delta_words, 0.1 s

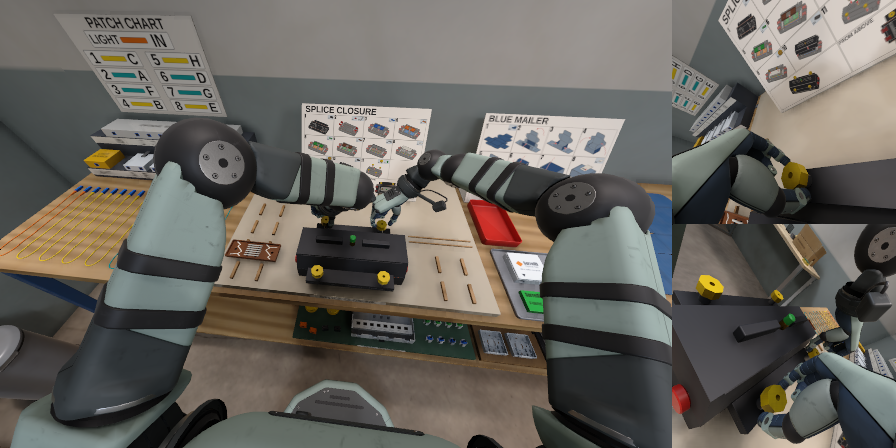R 131 480 419, 0 100 0, -99 0 -14, 20, tips 13 17 104, 13 62 105, 6 36 62, -9 34 56. L -29 480 435, 0 100 1, 52 0 -85, 20, tips 13 -17 105, 13 -62 106, 5 -37 62, -8 -34 55. Base. Head 6 49. Camera 583, 0 75 66, 100 0 0

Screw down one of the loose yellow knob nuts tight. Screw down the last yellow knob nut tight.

R right 0 tipaway 0 close 5t500504500i500495500m500501499r500500499 L right 0 tipaway 0 close 7t500494500i500506500m500500499r500500500 B500500500
